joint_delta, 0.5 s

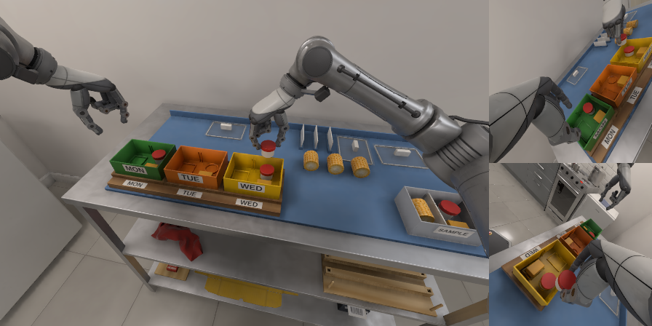R joints 70 44 -43 106 98 -84 -20, 600 -63 140, 0 -10 -99, -5 99 -10, 23, tips 14 23 134, 16 76 135, 7 48 67, -11 47 60. L joints 84 94 -69 123 99 -54 16, 586 326 214, 0 0 -100, -82 58 0, 28, tips 14 -20 134, 16 -82 135, 7 -47 80, -11 -44 71. Torso joints 632. Base. Head 0 42. Camera 139 1 488, 74 0 -67, 0 -100 0

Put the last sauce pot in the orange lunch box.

R584350452384484509472485t499512498i501489498m500500500r500499500 L501500501500501500500499t500500500i500501500m500500499r500500500 B500500500
